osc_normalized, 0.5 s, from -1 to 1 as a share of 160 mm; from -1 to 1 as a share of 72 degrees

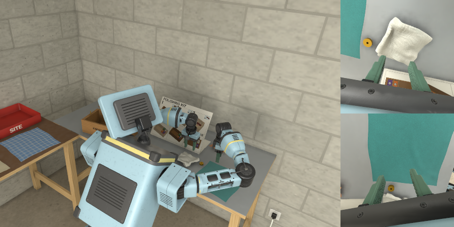R 506 -292 131, 0 -1 -100, -98 -20 0, 53. L 525 -84 111, 8 0 -100, -1 100 0, 49. Base. Camera -798 -701 1137, 76 45 -48, 53 -84 6

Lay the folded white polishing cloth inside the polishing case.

[0.108, 0.095, -0.025, 0.000, 0.003, 0.262, 0.04, -0.256, -0.127, -0.151, 0.001, -0.094, -0.005, 0.05, 0.000, 0.000, 0.000]
